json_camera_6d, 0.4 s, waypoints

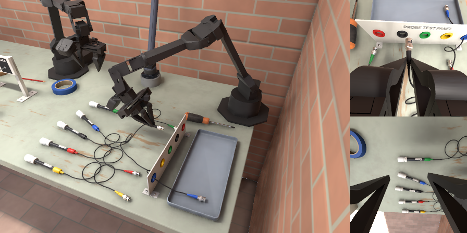R -319 -186 911, -4 74 67, 94 26 -23, 66. L -82 24 818, 52 80 31, -42 56 -72, 7. Camera 628, 0 -78 -62
{"right": {"position": [-0.319, -0.186, 0.911], "rotation": [0.350, -0.622, 0.700, 0.936, 0.264, -0.233], "gripper": 0.066}, "left": {"position": [-0.082, 0.024, 0.818], "rotation": [0.745, -0.244, -0.621, -0.418, 0.555, -0.719], "gripper": 0.007}}

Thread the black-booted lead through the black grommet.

{"right": {"position": [-0.319, -0.185, 0.912], "rotation": [0.347, -0.617, 0.707, 0.937, 0.265, -0.229], "gripper": 0.066}, "left": {"position": [-0.063, 0.013, 0.819], "rotation": [0.754, -0.252, -0.607, -0.394, 0.565, -0.725], "gripper": 0.002}}
